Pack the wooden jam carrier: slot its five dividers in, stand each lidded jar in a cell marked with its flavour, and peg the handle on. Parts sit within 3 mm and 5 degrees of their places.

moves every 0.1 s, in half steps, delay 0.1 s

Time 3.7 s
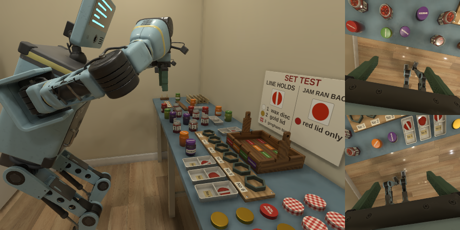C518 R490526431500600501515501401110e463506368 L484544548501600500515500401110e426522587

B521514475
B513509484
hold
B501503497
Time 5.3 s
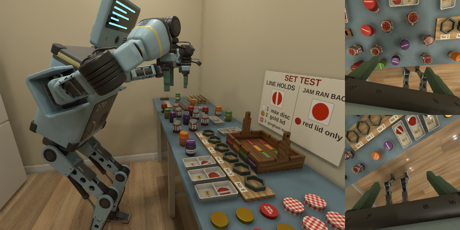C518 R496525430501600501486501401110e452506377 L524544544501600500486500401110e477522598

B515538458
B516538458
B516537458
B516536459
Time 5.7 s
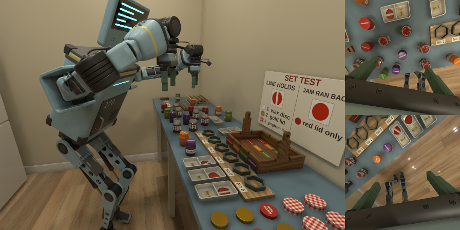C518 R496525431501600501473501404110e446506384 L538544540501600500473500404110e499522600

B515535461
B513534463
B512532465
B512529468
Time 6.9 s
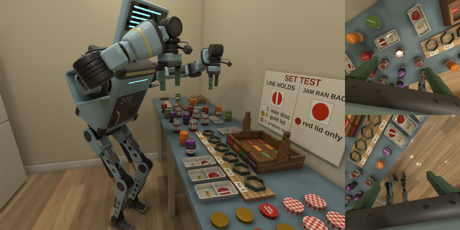C518 R497526433501600501451501413110e437506400 L564544529501600500451500413110e542522596

hold
hold
hold
hold
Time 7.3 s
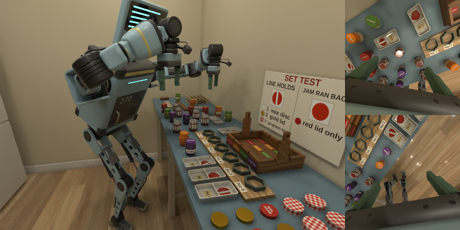C518 R497525433501600501452501413110e437506400 L563544529501600500451500413110e541522596

hold
L496504526500504500460e494494528
L496510556500508500460
L493516585500512500460
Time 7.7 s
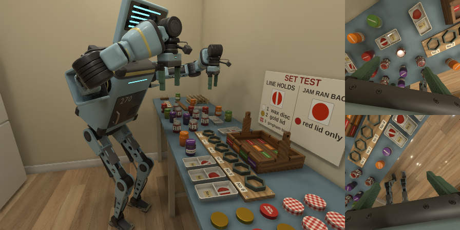C518 R497525432501600501452501413110e437506400 L563544533501600500450500414096e541522598

L491520602500516500460
L492520610500518500460
L492520610499518502466
L491520610501518503500
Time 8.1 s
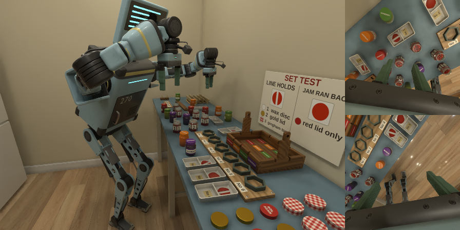C518 R497525433501600501452501413110e437506400 L562548555501600499440500420039e535525617

L491520610502518501500
L491520610500518500500
L492520610500516500500
L492520610500516500500
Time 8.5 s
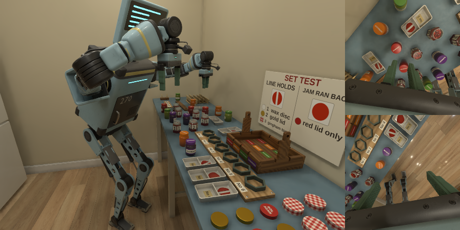C518 R497525433501600501452501413110e437506400 L560553579501600499430500429026e522527637

L492520610502518501500
L491520610502518501500
L491520608500518500500
L492520610500518500500e426494543
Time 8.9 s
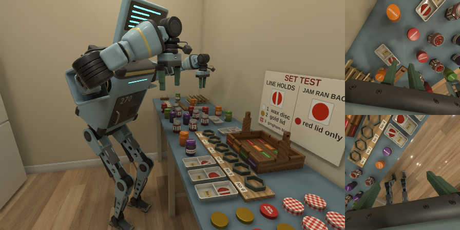C518 R497525433501600501452501413110e437506400 L559558603501600500421500439026e505525651

L492520610500516500500e435496531
L492520610500516500500e439496526
L492520612502518501500
L492520610500518500500
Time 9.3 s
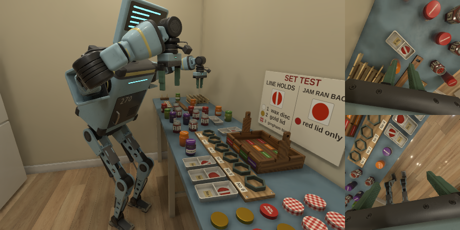C518 R497525433501600501452501413110e437506400 L557562627500600499414500449026e490524659

L491520610500518500500
L492520610500518500500
L493520609502518501500e476500506
L492520610502518501500e483504504
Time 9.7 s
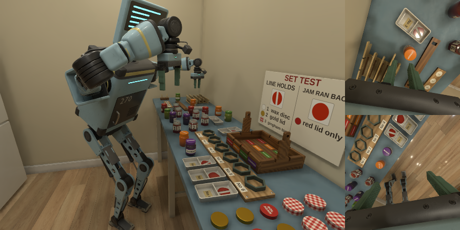C518 R497525433501600501452501413110e437506400 L556567651500600499408499461026e480522662

L492520610501518498500e486502503
L492520610501518498500e497498501
L492522606502518501500e507502498
L494530596502516501500
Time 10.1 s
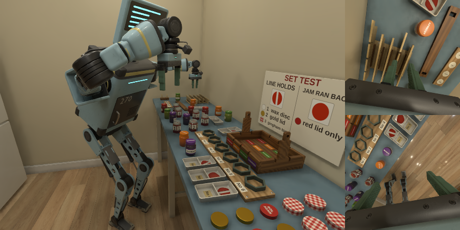C518 R497525433501600501452501413110e437506400 L554571675500600499404500474026e478522662

L495540581501514498500
L498546551501508498500
L501546520
L501530503
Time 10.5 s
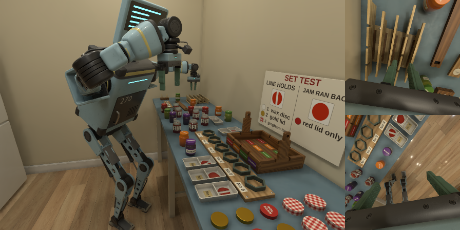C518 R497525433501600501452501413110e437506400 L553580690500600499402500481026e481524662

hold
hold
hold
L501518498
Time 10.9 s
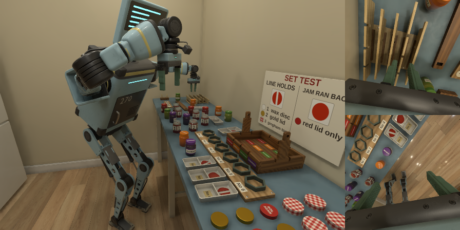C518 R497525433501600501452501413110e437506400 L553582690500600500402500481026e481524662

L501536498
L503550499
L501556498
L500552500
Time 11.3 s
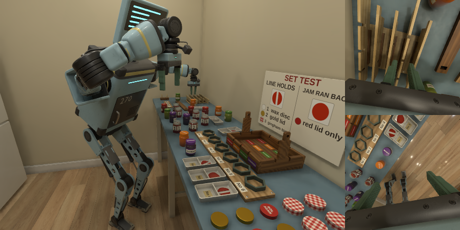C518 R497525433501600501452501413110e437506400 L554591689500600500402500481026e482525661

L500544500
L500536500
L500528500501502498500
L500516500
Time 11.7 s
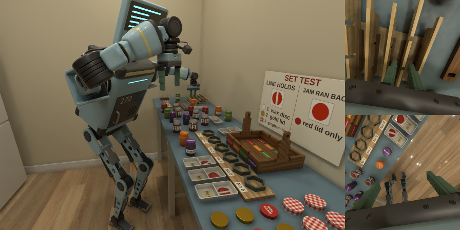C518 R497525433501600501452501413110e437506400 L554600689500600500402500482026e483526661

L500504500500500500500
hold
hold
L500500500500500500474
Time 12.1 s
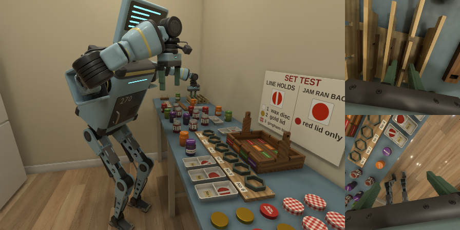C518 R497525433501600501452501413110e437506400 L554601689501600500402501482026e484527661

hold
hold
hold
hold
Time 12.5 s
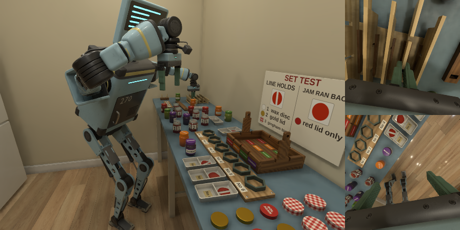C518 R497525433501600501452501413110e437506400 L554601689501600500402501482006e484527661

hold
L500476500
L501448498e488496504
L503426486e483494504
L505422470e483490504
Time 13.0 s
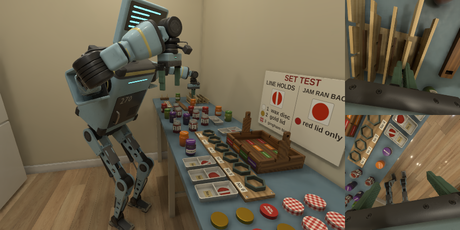C518 R497525433501600501452501413110e437506400 L554594689501600500402501482005e482526661

L508442439e481490504
L512468411e486496503
L516486397e497500501
L515492392
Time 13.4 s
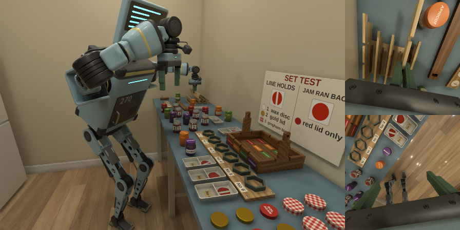C518 R497525433501600501452501413110e437506400 L556583674501600501402501482005e478524662

L515494392
L514494394
L515494392
L517494393
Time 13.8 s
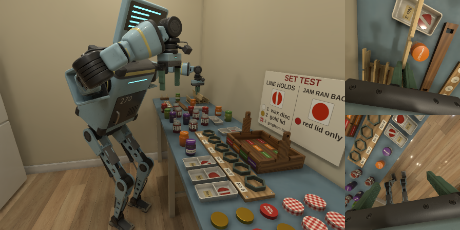C518 R497525433501600500452501413110e437506400 L558582654501600500402501482005e480524662

L517494393499500502500
L517494393
L515494392
L514494394
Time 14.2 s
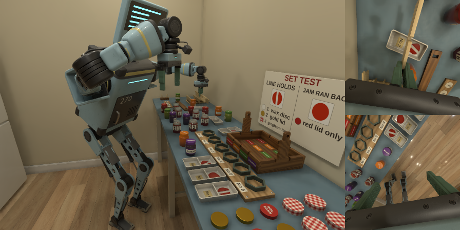C518 R497525433501600500452501413110e437506400 L562580627500600500402500482005e489524659

L514494394
L517492393
L517492393
L517494393
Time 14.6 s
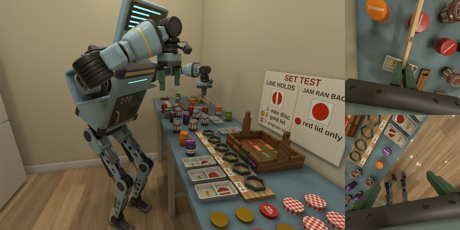C518 R497525433501600500452501413110e437506400 L565578604500600500402500482005e502527653

L515494392
L515492392e567506446
L514492394
L514492401
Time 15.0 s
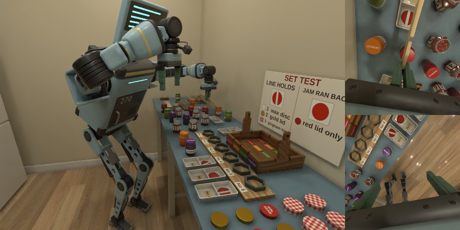C518 R497526433501600500452501413110e437506400 L568577581500600500402500482005e516529642

L513498421
L508498445
L504498474
L501498492
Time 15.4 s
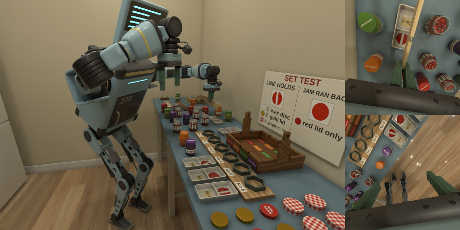C518 R497525433501600501452501413110e437506400 L570576566500600500402500482005e527530631

hold
hold
B501499499
B505496493
B512490482
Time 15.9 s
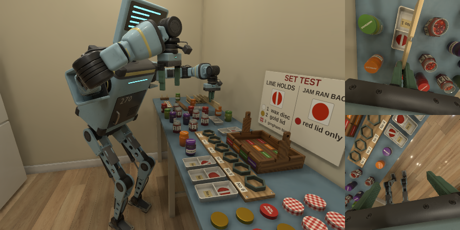C518 R497525433501600500451501413110e437506400 L570576565500600500402500482005e527530630

B521482468
B529474456
B535469448
L500500496502500501500 B538466443
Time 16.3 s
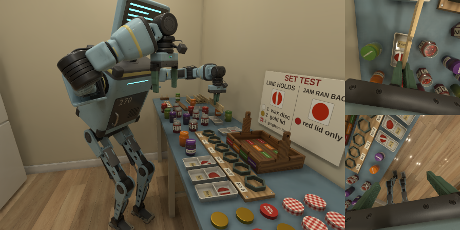C518 R492525416501600500444500417110e429506388 L576576542500600499400500490005e539530609

L500500500 B538465442
B537466443
B534469448
B529474456
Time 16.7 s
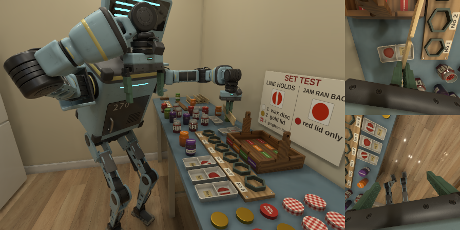C518 R477526383501600500431501428110e410506366 L581576492500600500400500508005e556530565

B522480467
B513488479
hold
hold
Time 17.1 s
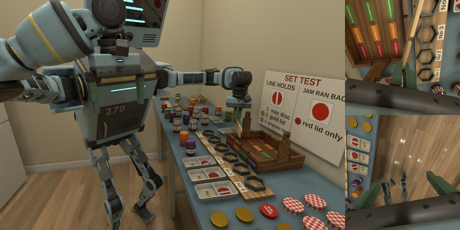C518 R465526364501600501424501435110e396506355 L580576462500600501402500518005e563530537

hold
hold
hold
hold
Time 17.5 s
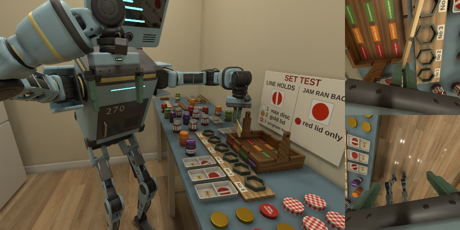C518 R464525365501600500423501436110e396506355 L580576462500600500402500518005e563530537

hold
L503500499
L510496485500494500500
L519492467503486499500
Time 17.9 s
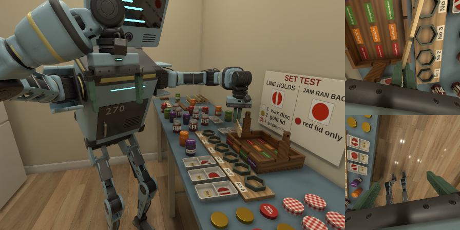C518 R464525364501600500423501436110e396506355 L580576462500600500402500518005e563530537

L531488447504478500500
L540486434504472500500
L543484426504470500500
L541488430504470500500
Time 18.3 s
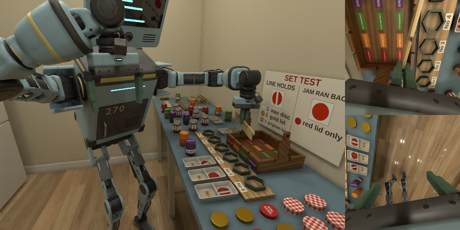C518 R464525364501600500423501436110e396506355 L586574451499600502400499503005e565530524

L534506444503476497500
L524524460501482498500
L514534480e499506474
L505534493e500506496
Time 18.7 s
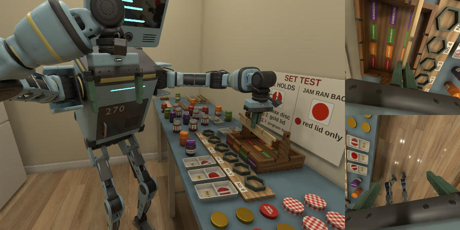C518 R464525364501600500423501436110e396506355 L593575439499600505401500485005e565531508

L501520498500500500500
hold
hold
hold
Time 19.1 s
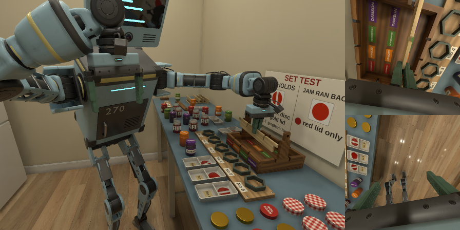C518 R464525364501600500423501436110e396506355 L594579438499600505401500484005e565532507

L506510502501500498500
L511522504503498499500
L507528503504498500500
L503528499504500500500
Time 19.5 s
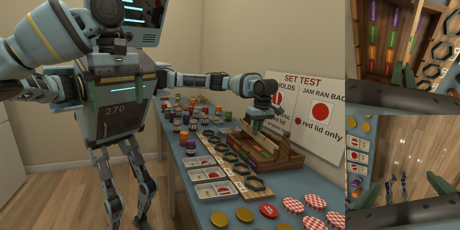C518 R464525364501600500423501436110e396506355 L595582438499600506401500483005e565532506

L501528498504500500500
L501526498504500500500
L501518496
L500510494502500501500
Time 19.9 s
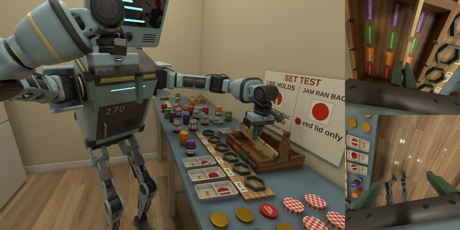C518 R464525364501600500423501436110e396506355 L595588438500600509401501483005e565535504

L501504492
L501502492500500500500
L501506496494500500500
L501512498488500498500
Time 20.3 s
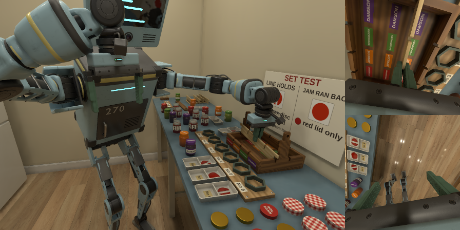C518 R464525364501600500423501436110e396506355 L595589437499600510401501483005e564535502

L500516500486500497500
L500516500486500497500
L500516500
L500514500
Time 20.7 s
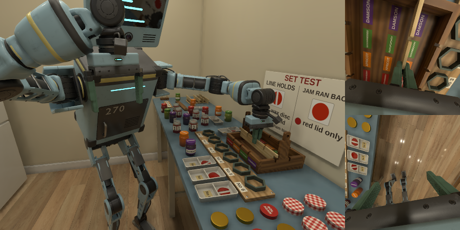C518 R464525364501600500423501436110e396506355 L595592437501600500401501483005e565537508

L500516500
L500518500
L500518500
L500516500
